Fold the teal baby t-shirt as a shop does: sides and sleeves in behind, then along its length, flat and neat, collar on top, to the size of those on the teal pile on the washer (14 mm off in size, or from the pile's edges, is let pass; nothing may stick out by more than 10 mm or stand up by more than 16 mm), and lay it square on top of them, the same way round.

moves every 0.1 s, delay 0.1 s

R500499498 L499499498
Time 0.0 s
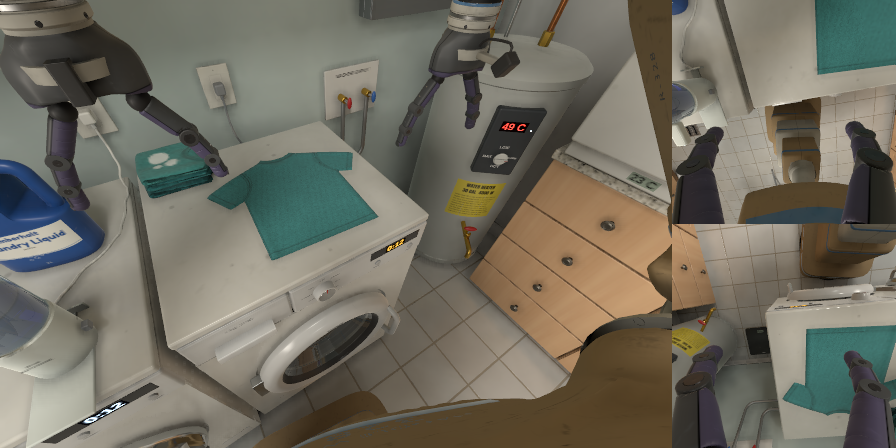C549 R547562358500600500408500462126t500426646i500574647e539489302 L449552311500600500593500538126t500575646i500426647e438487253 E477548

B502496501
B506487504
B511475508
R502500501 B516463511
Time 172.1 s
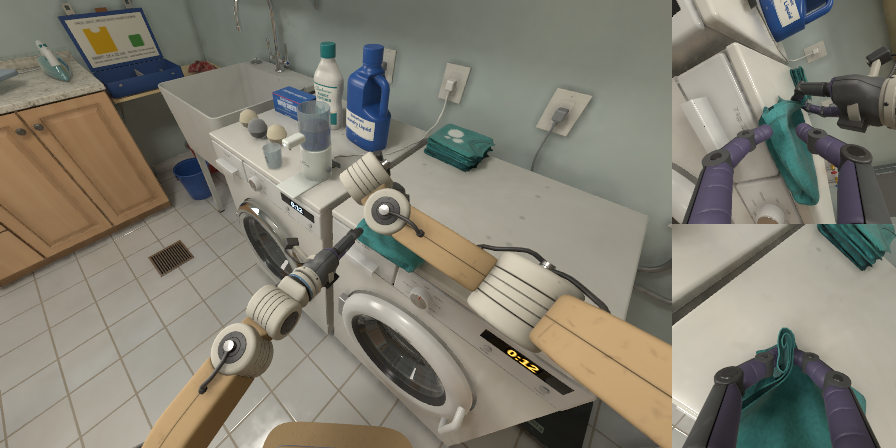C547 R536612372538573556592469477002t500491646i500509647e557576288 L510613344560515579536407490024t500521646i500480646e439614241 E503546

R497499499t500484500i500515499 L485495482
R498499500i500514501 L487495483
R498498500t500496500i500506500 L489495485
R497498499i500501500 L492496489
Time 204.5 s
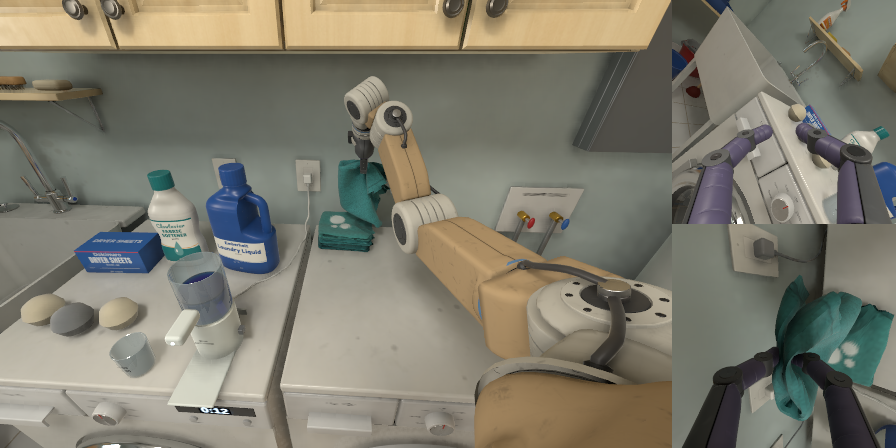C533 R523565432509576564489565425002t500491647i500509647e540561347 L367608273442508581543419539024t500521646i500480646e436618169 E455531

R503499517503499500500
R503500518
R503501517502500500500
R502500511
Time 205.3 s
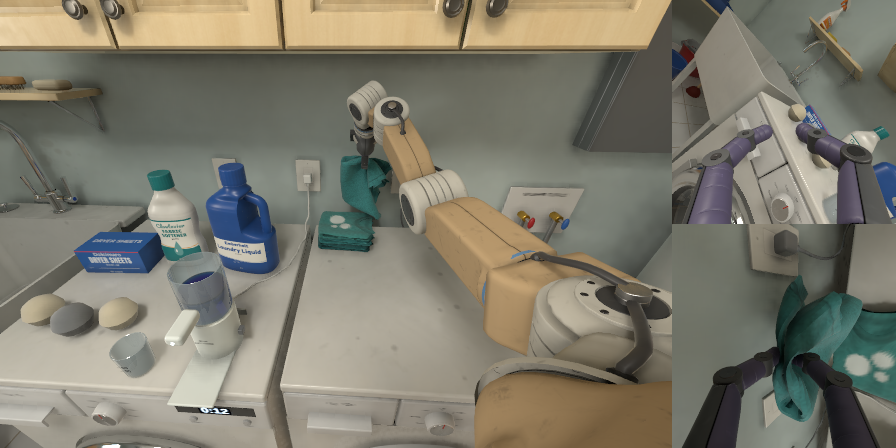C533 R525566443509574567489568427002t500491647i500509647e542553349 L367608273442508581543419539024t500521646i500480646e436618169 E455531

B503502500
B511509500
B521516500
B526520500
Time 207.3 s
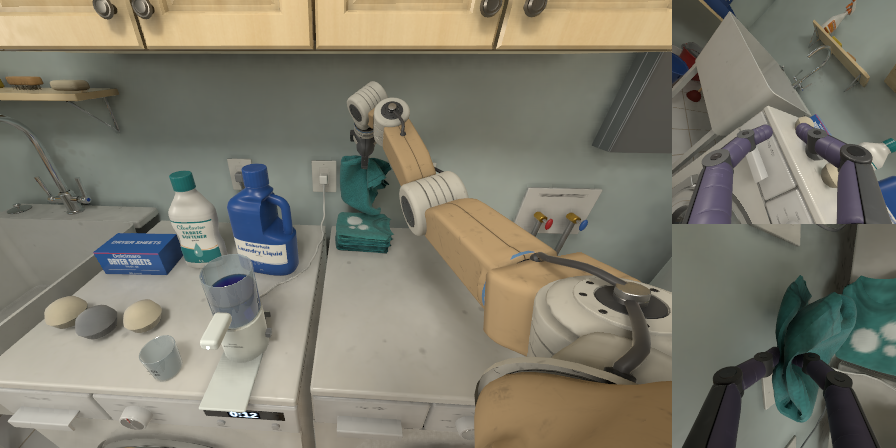C533 R525566443509573567489568428002t500491647i500509647e542553349 L367608273442508581543419539024t500521646i500480646e436618169 E455531

hold
hold
hold
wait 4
R502500504502499500500
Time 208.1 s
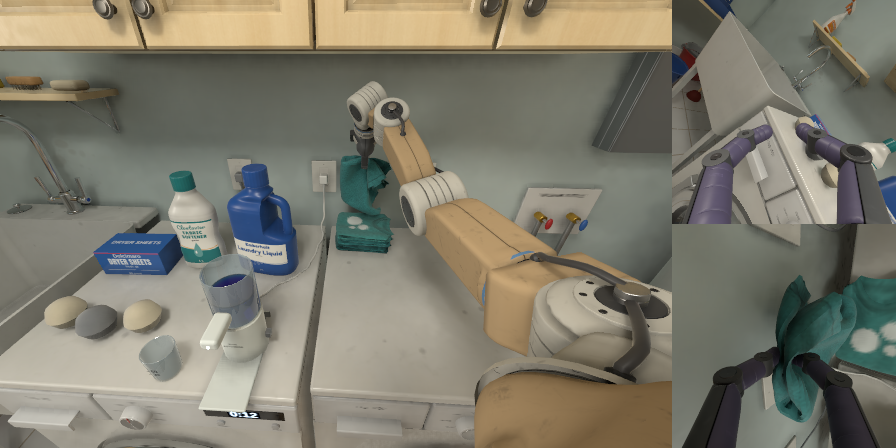C533 R524566443509573567489568428002t500491647i500509647e543553349 L367608273442508581543419539024t500521646i500480646e436618169 E455531

R503502509505499499500
R503504511506499499500
R502506509506499499500
R502507505505499499500
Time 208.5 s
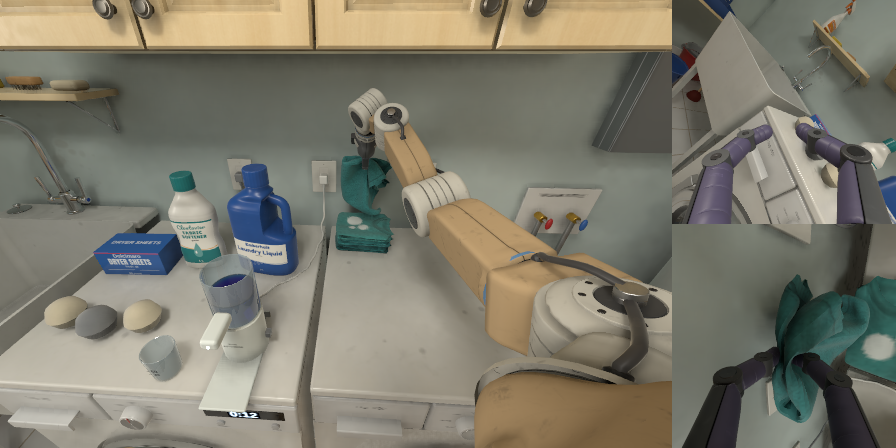C533 R525567448509569572491572431002t500491647i500509647e544554349 L367608273442508581543419539024t500521646i500480646e436618169 E455531

R501508502505499499500
R501510501504499500500
R501513500503499500500
R500514499
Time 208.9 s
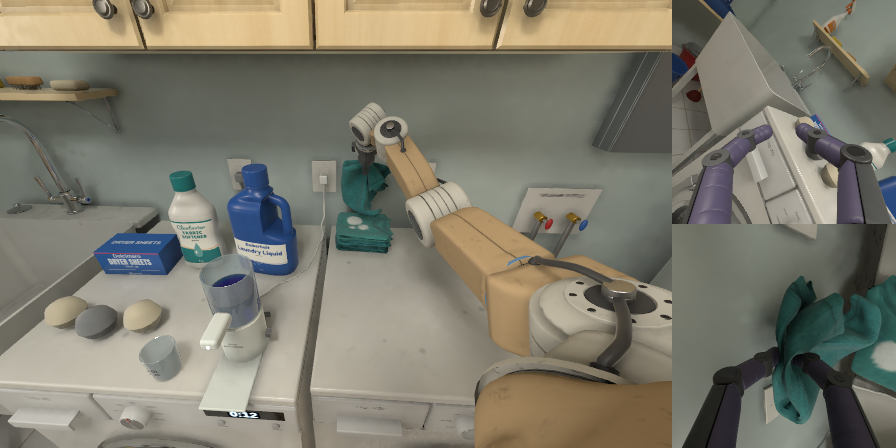C533 R526573450509565576492576436002t500491647i500509647e547560348 L367608273442508581543419539024t500521646i500480646e436618169 E455531

R500514498502500500500
R500513498
R500511496
R499508493
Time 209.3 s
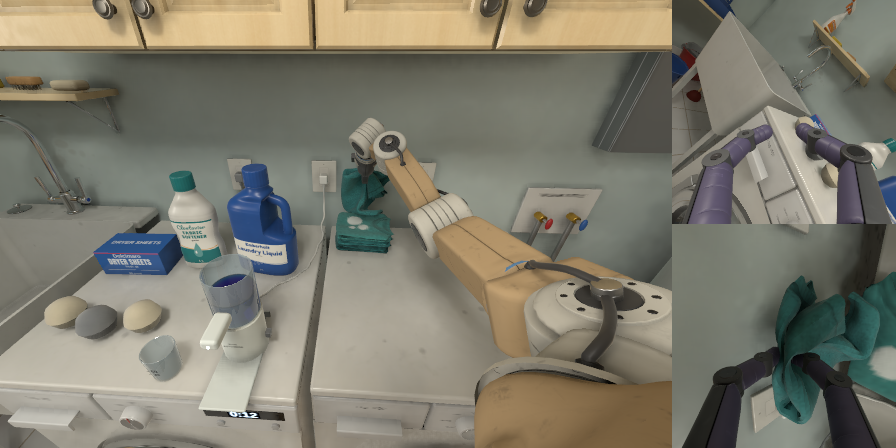C533 R526579450509563577492577437002t500491647i500509647e548564347 L367608273442508581543419539024t500521646i500480646e436618169 E455531

R499507489499500500500
R499506485
R498506483498500500500
R497506483
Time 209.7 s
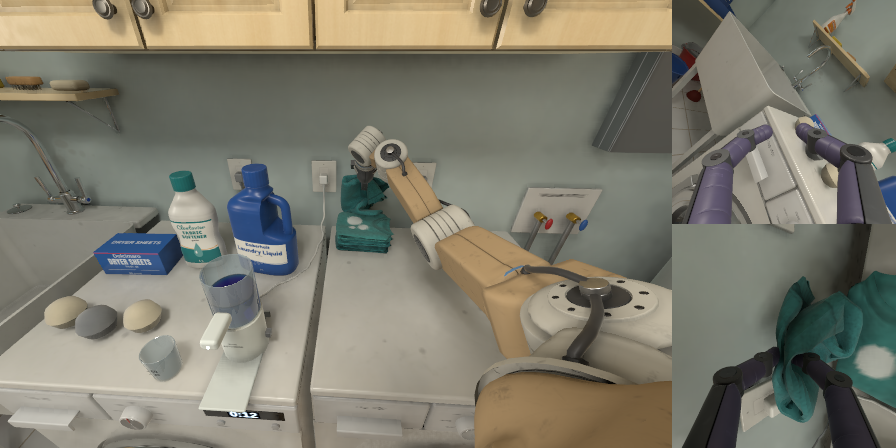C533 R525583445509564576492576436002t500491647i500509647e550570346 L367608273442508581543419539024t500521646i500480646e436618169 E455531

R497506483498500500500
R497506484
R498506485
R498506485
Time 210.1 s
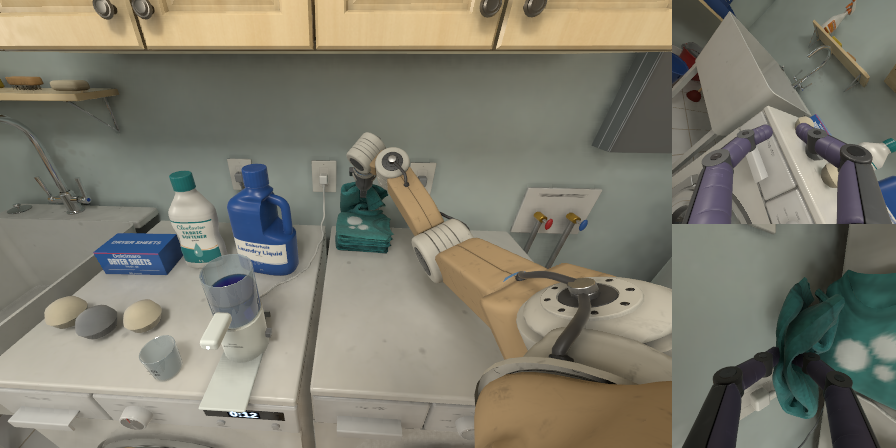C533 R524586439509566575492575435002t500491647i500509647e550574344 L367608273442508581543419539024t500521646i500480646e436618169 E455531

R498505486
R497506485
R497505486
R499503491
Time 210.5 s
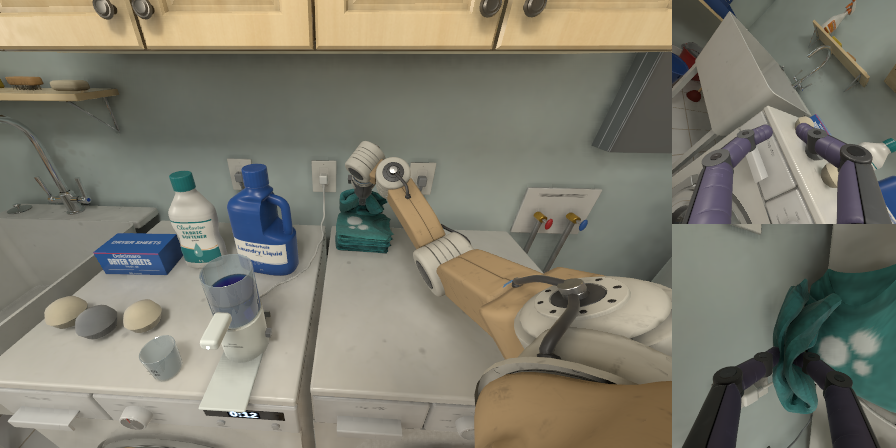C533 R523589434509566575492575435002t500491647i500509647e551580341 L367608273442508581543419539024t500521646i500480646e436618169 E455531

R500499496
hold
hold
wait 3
R499499493
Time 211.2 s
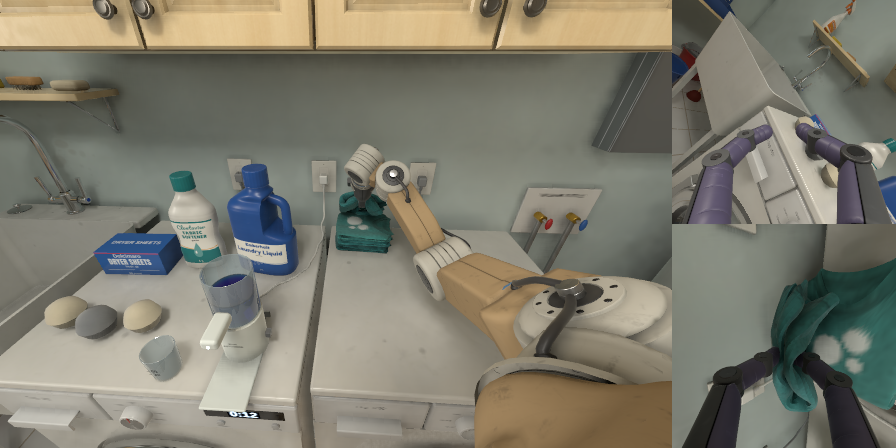C533 R523590433509566575492575435002t500491647i500509647e551582341 L367608273442508581543419539024t500521646i500480646e436618169 E455531

R498501487501500500500
R498502484
R498502485501500500500
R498502486
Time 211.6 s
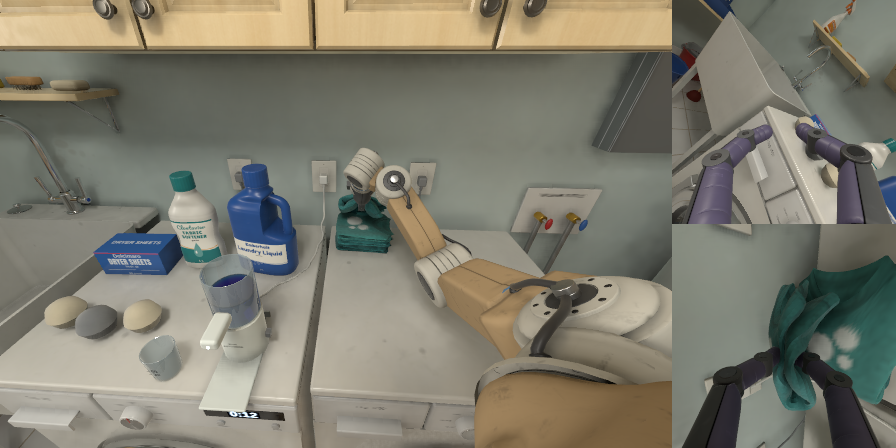C533 R522591428509565575492576435002t500491647i500509647e552586338 L367608273442508581543419539024t500521646i500480646e436618169 E455531

R498503486501500500500
R498504485502500499500
R497504486503500499500
R497505487503500500500
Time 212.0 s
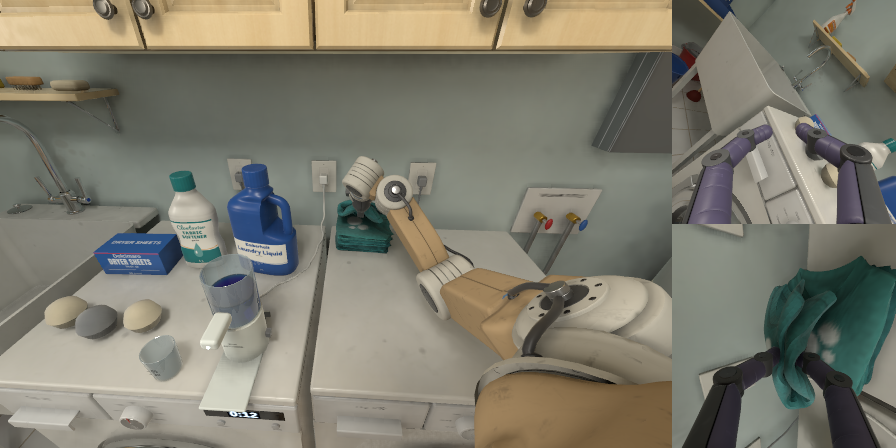C533 R521593424509564576492577437002t500491647i500509647e553589336 L367608274442508581543419539024t500521646i500480646e436618169 E455531

R498506487503500500500
R498507488503500500500
R498508489503500499500
R499509490503500499500
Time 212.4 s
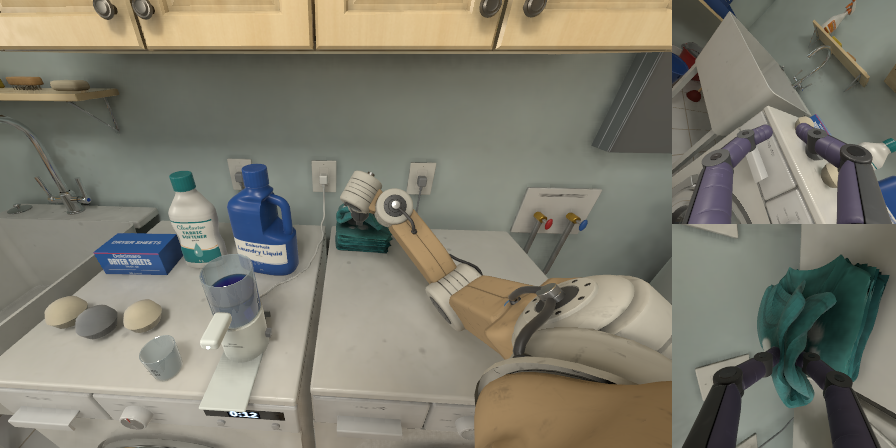C533 R520596419509560579492580440002t500491647i500509647e559592333 L367608274442508581543419539024t500521646i500480646e436618169 E455531

R500510492
R500511493502499500500
R500511494502499500500
R500507495
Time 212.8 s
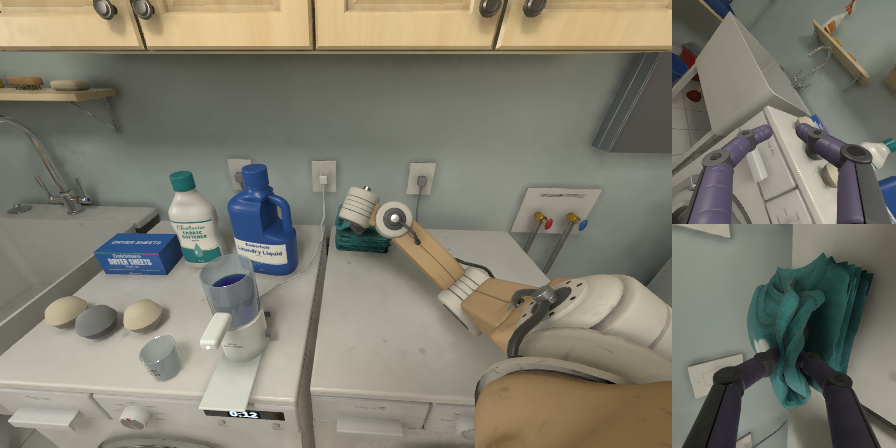C533 R519601416509557582493582443002t500491647i500509647e565592332 L367608274442508581543419539024t500521646i500480646e436618169 E455531

hold
hold
hold
hold
hold
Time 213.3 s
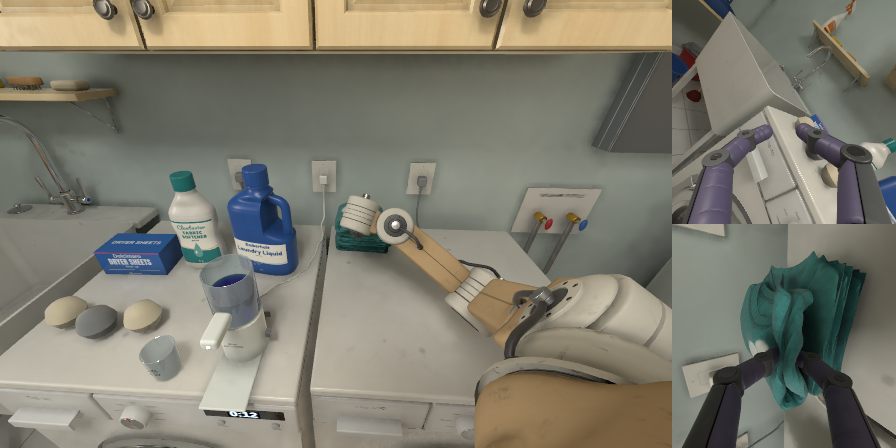C533 R519603415509557582493582443002t500491647i500509647e566592331 L367608274442508581543419539024t500521646i500480646e436618169 E455531

hold
R499500498501500500500
R498503498
R498504497
R498503497500501500500i500467480
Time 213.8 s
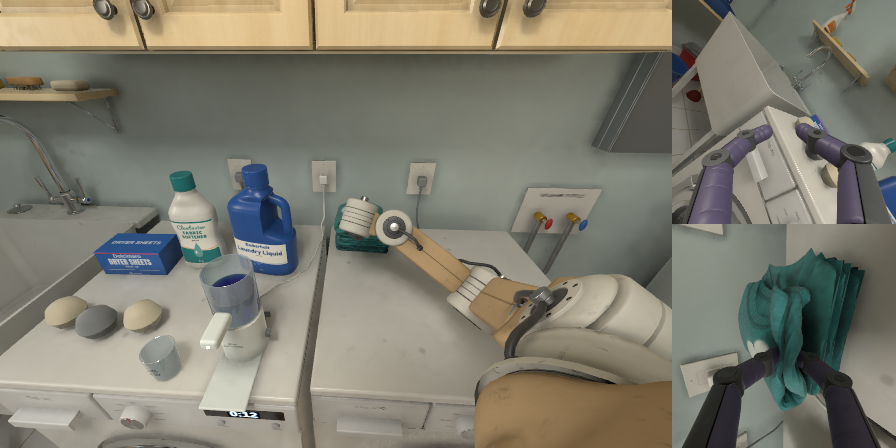C533 R519604415509556582493583444002t500491647i500509647e566592332 L367608274442508581543419539024t500521646i500480646e436618169 E455531

Rt500516491i500477487
Rt500499496i500497496
R500497499t500487498i500512499
Rt500486499i500515500
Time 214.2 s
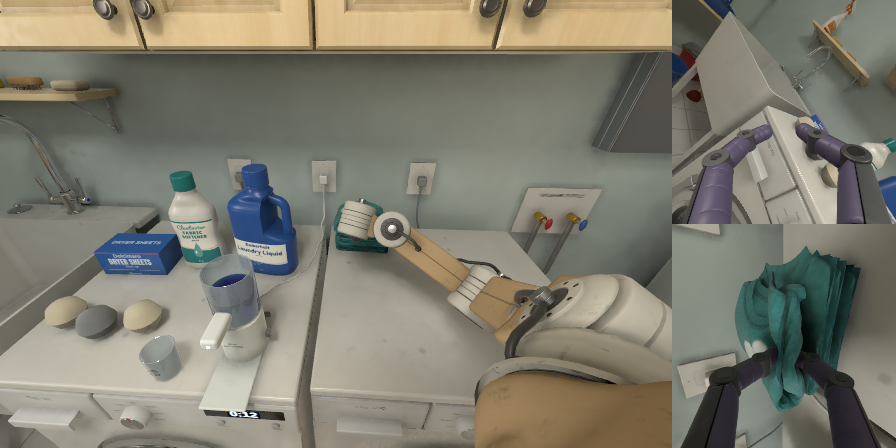C533 R518605415510556582493583444005t500488646i500510646e567591332 L367608274442508581543419539024t500521646i500480646e436618169 E455531

Rt500487501i500515501
R500497498t500496501i500507501
Ri500506501
R500498499i500506501
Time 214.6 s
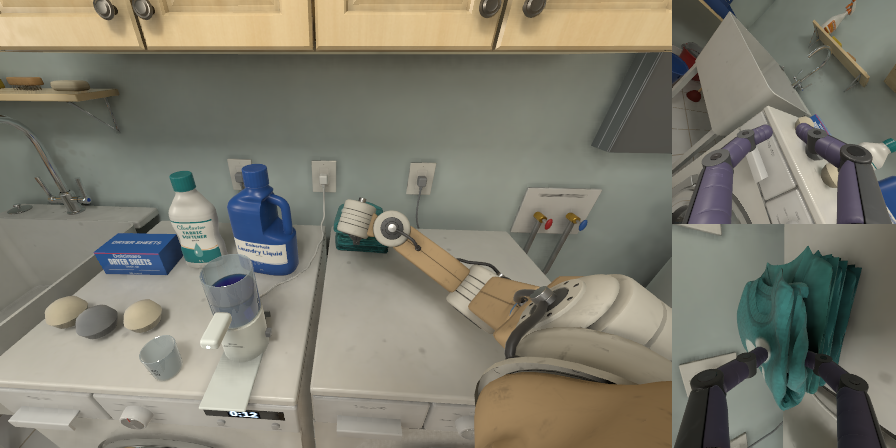C533 R518604415510556582493583444029t500475646i500521646e566591332 L367608274442508581543419539024t500521646i500480646e436618169 E455531

R500497499t500501500
R500497498i500505502
R500498494
R500498489
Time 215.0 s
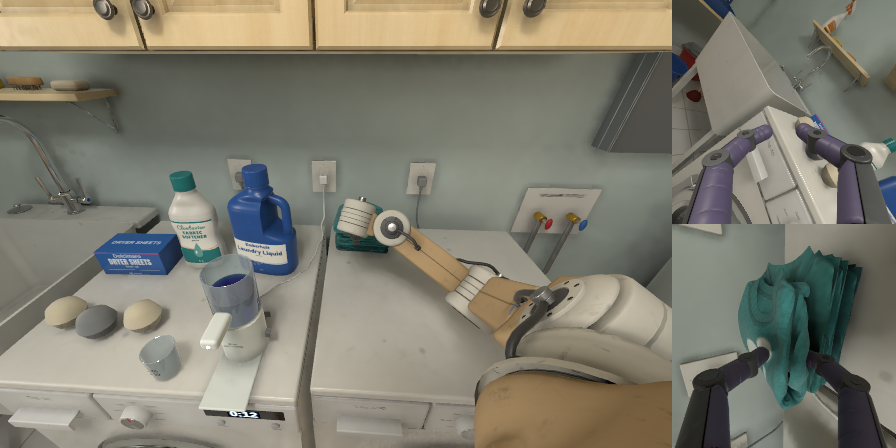C533 R518604415510556582493583444031t500476646i500524647e566591332 L367608274442508581543419539024t500521646i500480646e436618169 E455531

R499498484i500503501
R498497481501500500500
R498496479i500499500
R497493479500501501500i500497499
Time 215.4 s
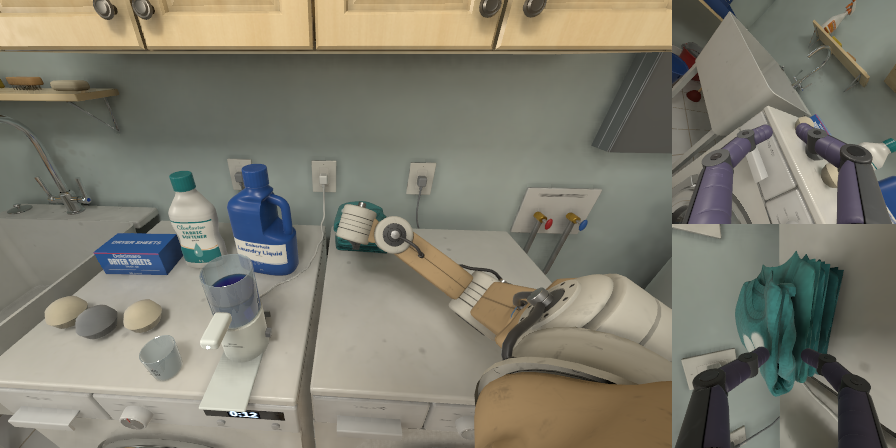C533 R517604408510556582493583445033t500476646i500526648e567593330 L367608274442508581543419539024t500521646i500480646e436618169 E455531

R497491484500505504500e495502500
R497488491500509507500e492497505
R497487496500511509500
R496488496500511510500
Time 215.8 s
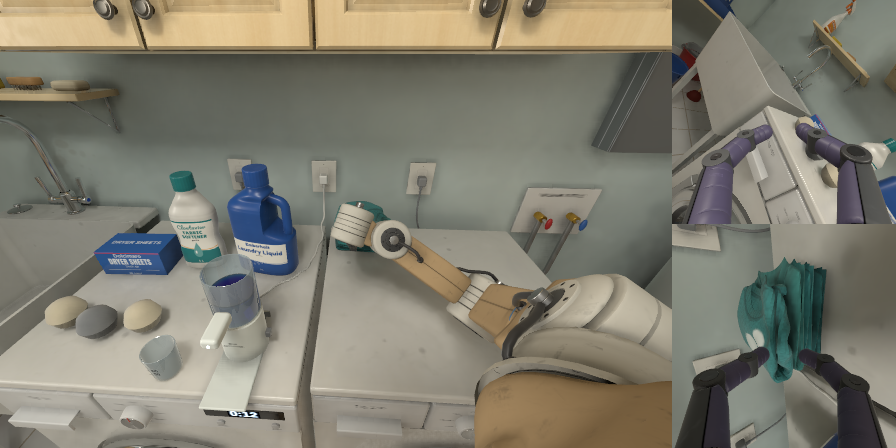C533 R516600403513557581483582446031t500476646i500524647e566594330 L367608274442508581543419539024t500521646i500480646e436618169 E455531

R496489497500511510500
R497488498500512510500t500499500
R497489498500512510500
R496490498500511510500
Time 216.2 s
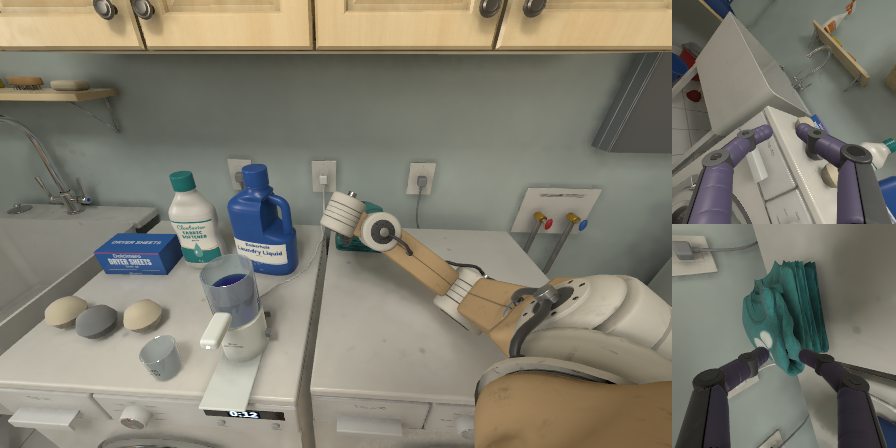C533 R515596402518559579462578450031t500476646i500524647e561593332 L367608274442508581543419539024t500521646i500480646e436618169 E455531

R496490499500511510500
R496491500500511510500i500501500
R496492500500511510500
R496493501500511509500
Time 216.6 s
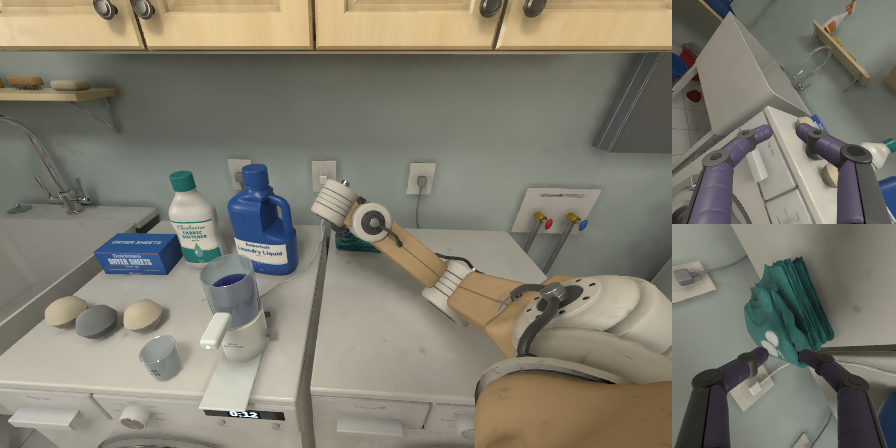C533 R513593402521562576443571458032t500475646i500524647e556590335 L367608274442508581543419539024t500521646i500480646e436618169 E455531

R496493503500511509500
R496494504500511510500
R496494506500511510500
R496493507500512510500
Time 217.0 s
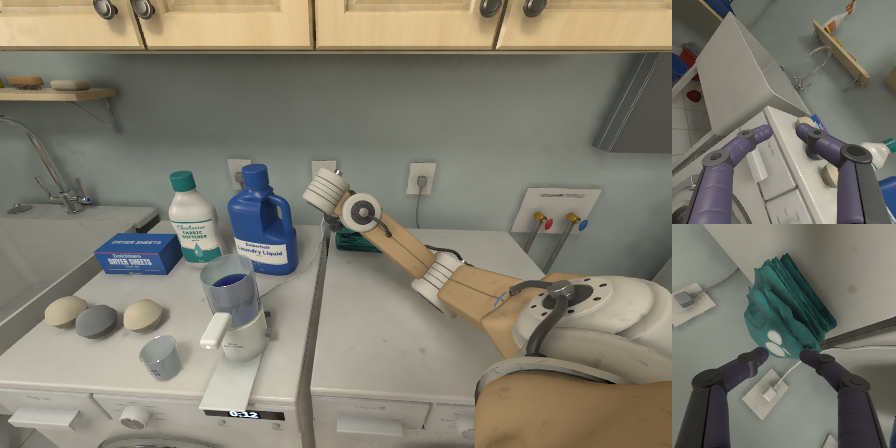C533 R511591405525565571427561470032t500475646i500524647e550587338 L367608274442508581543419539024t500521646i500480646e436618169 E455531

R496493509500512510500
R496494511501511510500t500499500i500501500
R496494512501511510500
R496494513500511510500
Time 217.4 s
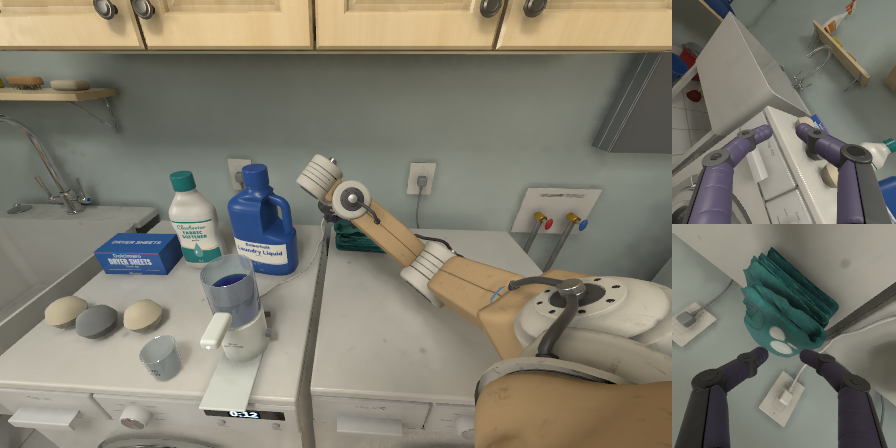C533 R510590409527568568416551482033t500475646i500525647e546583340 L367608274442508581543419539024t500521646i500480646e436618169 E455531

R495495515500511510500
R495495516501511510500t500499500
R495495517501511510500
R496495518501511510500
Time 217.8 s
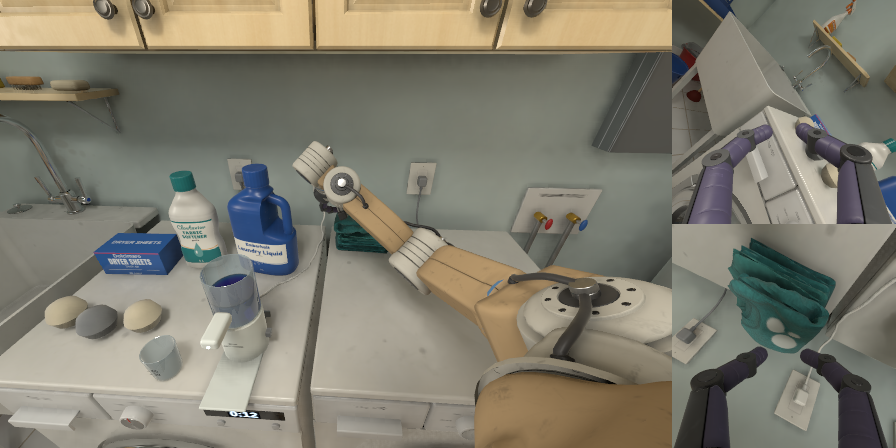C533 R508588416528573563407537499035t500474646i500525647e539576342 L367608273442508581543419539024t500521646i500480646e436618169 E455531

R496496519500511510500
R495497518500510510500
R496498511501506507500
hold
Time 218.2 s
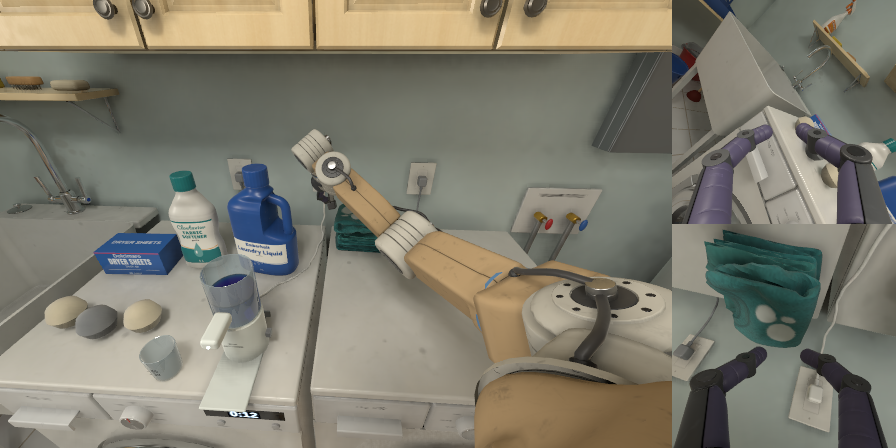C533 R506588424527576559404525512035t500474646i500525647e534570344 L367608273442508581543419539024t500521646i500480646e437618169 E455531

hold
hold
Rt500501500i500498500
R500500500500500499500t500505499i500493498
R500502501t500501500i500499500
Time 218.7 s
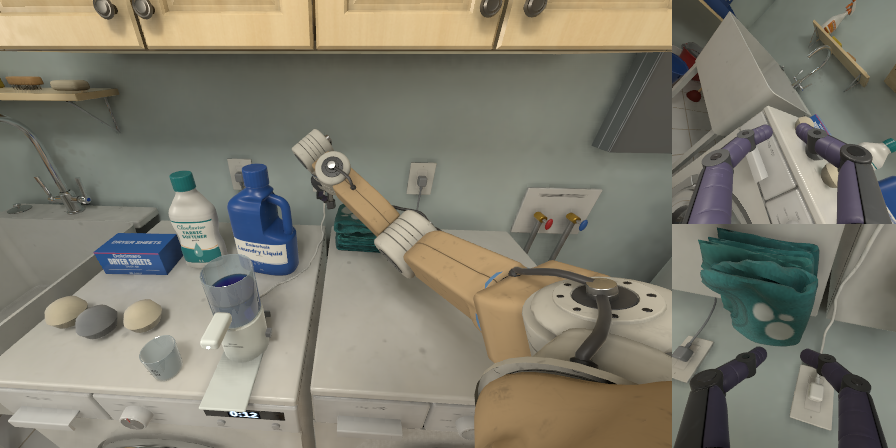C533 R506588424527576560404524512035t500474646i500525647e534570344 L367608273442508581543419539024t500521646i500480646e436618169 E455531

R499503501t500506499i500492498
R499503501500500499500t500500501i500502500
R499503502t500499500
R499503502500499499500t500498500i500504501
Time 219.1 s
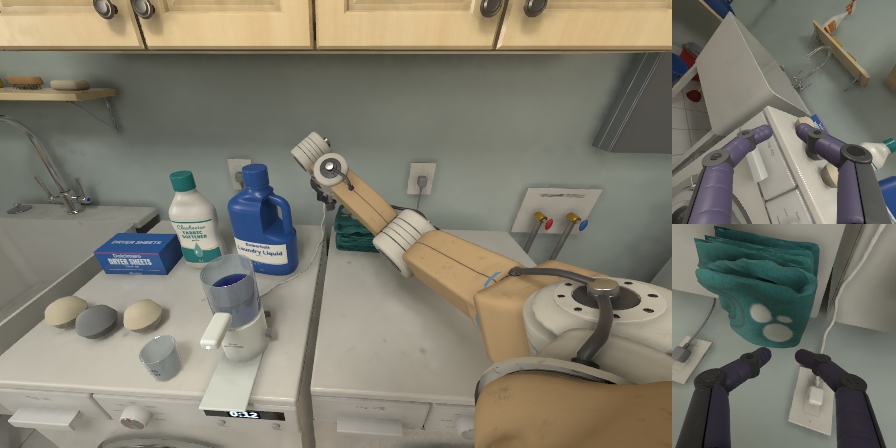C533 R506590425528576559404526512024t500479646i500519645e533570344 L367608273442508581543419539024t500521646i500480646e436618169 E455531

R499502501
R500502501500500499500
R500503502t500502500i500497500
R499503502t500506499i500492498
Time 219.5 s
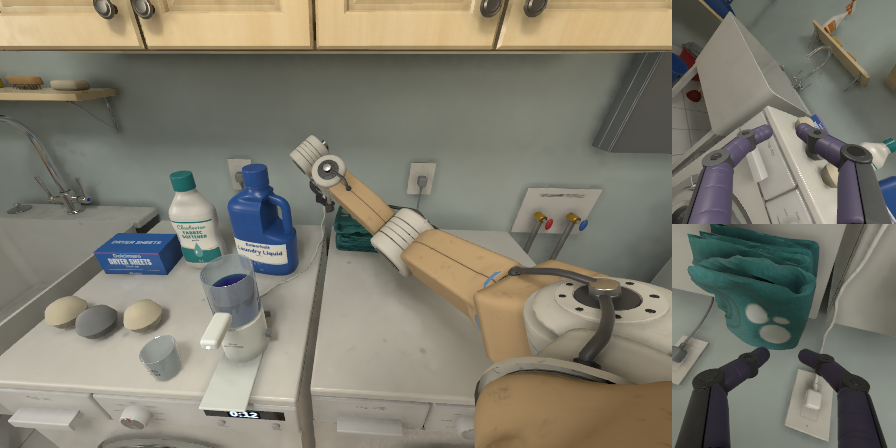C533 R505592426529575559405527511030t500477646i500523646e532569344 L367608273442508581543419539024t500521646i500480646e436618169 E455531

R499503501t500502499i500497499
R499503501500500499500t500498501i500502501
R500504502t500497501
R500503502
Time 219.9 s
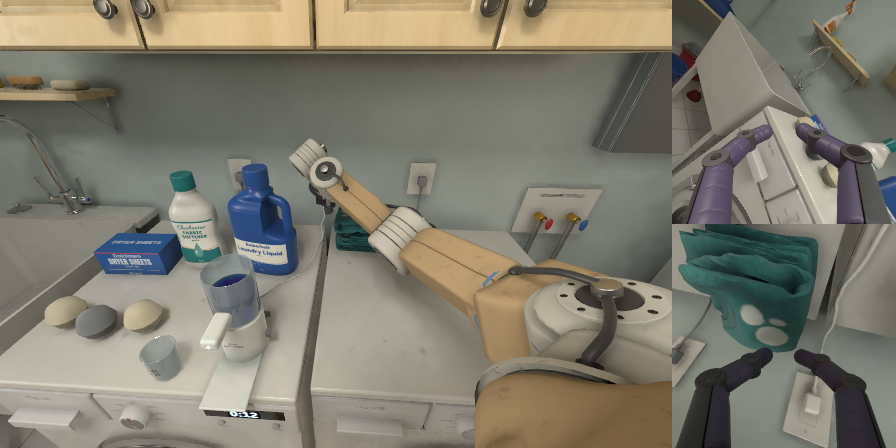C533 R505594428529575559405528512023t500479645i500519646e531568343 L367608273442508581543419539024t500521646i500480646e436618169 E455531

R499503501500499499500i500501500
R499503501
R499503501
R500503501500500500500
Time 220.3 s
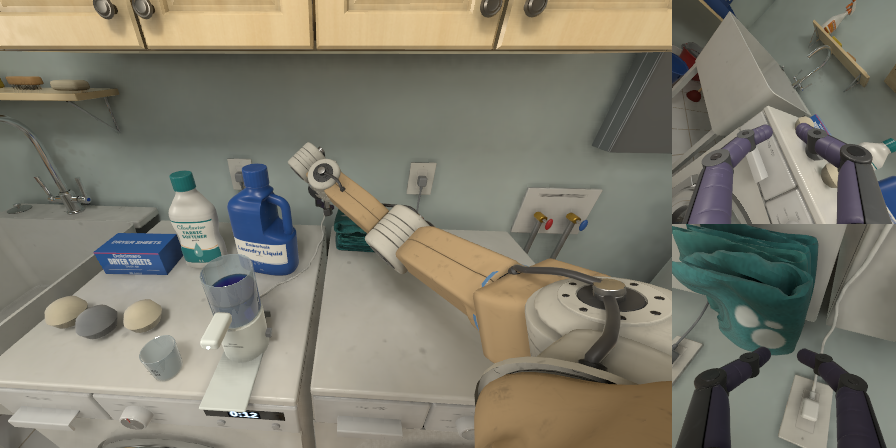C533 R504596429530575559405529511027t500478646i500522647e529567343 L367608273442508581543419539024t500521646i500480646e436618169 E455531

R500503501
R501503500
R501504500
R501504500
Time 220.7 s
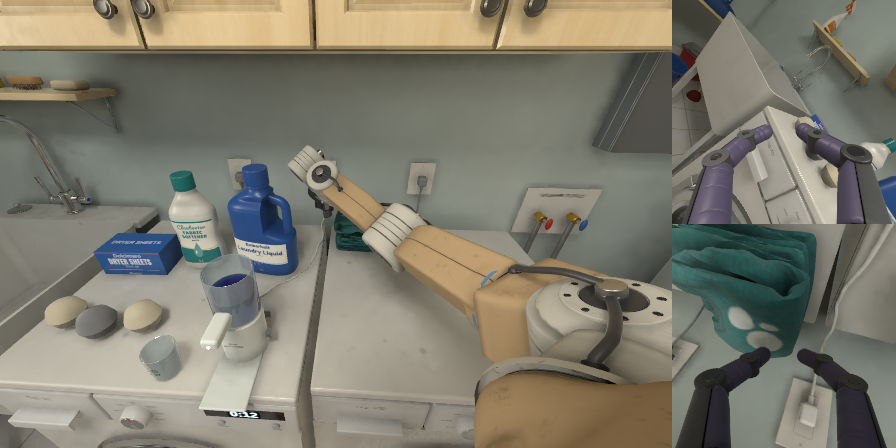C533 R504598430530575559405530511028t500478646i500522647e528567343 L367608273442508581543419539024t500521646i500480646e437618169 E455531

R501504500
R500504500
R501504499
R500503498
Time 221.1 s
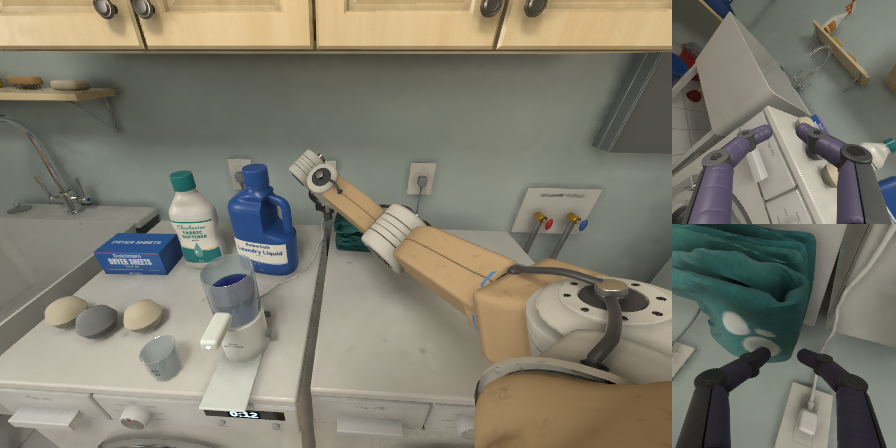C533 R504600431530575559405530511028t500478646i500522647e528567343 L367608273442508581543419539024t500521646i500480646e436618169 E455531

R501504498
R500505498
R501504498
R501504498
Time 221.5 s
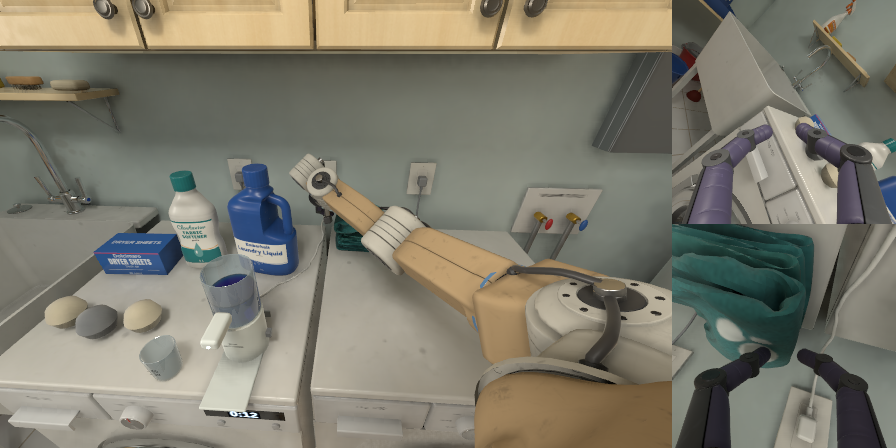C533 R504603431530575559405530511028t500478646i500522647e528568343 L367608273442508581543419539024t500521646i500480646e436618169 E455531

R501504498
R500504498
R500504498
R501504498
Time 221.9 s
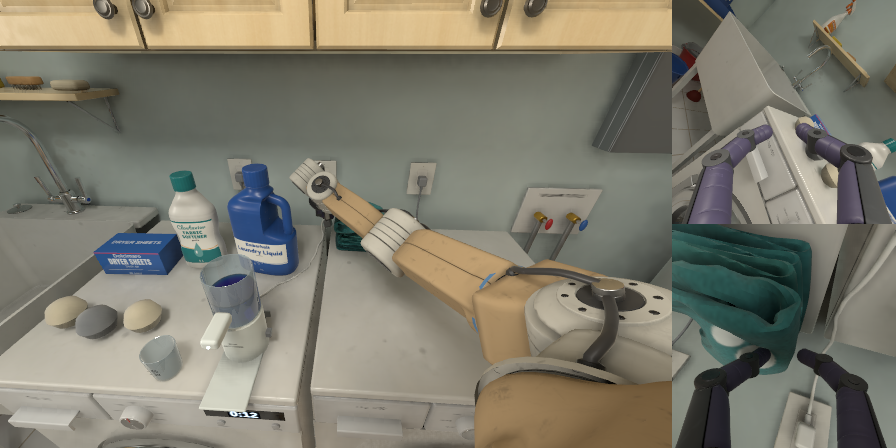C533 R504606431530575559405530511028t500478646i500522647e527569342 L367608273442508581543419539024t500521646i500480646e436618169 E455531

R501503498
R501502498
R501502498
R501502498
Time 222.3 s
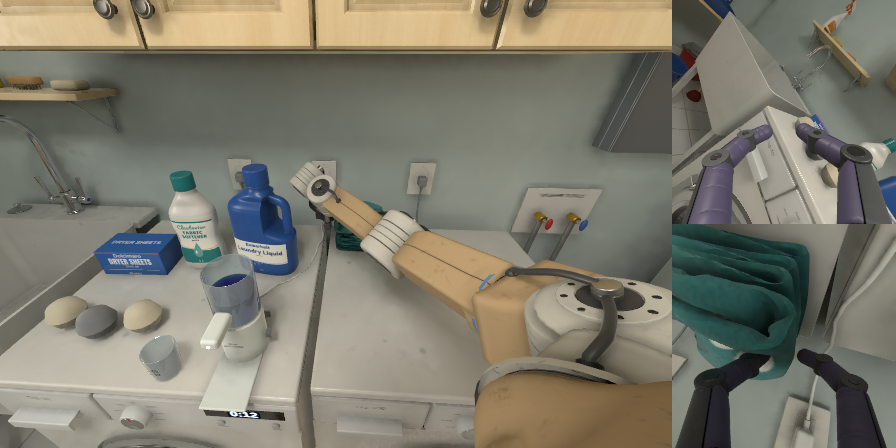C533 R504607431530575559405530511028t500477646i500522647e527569342 L367608273442508581543419539024t500521646i500480646e436618169 E455531

R501502498
R501498498
hold
hold
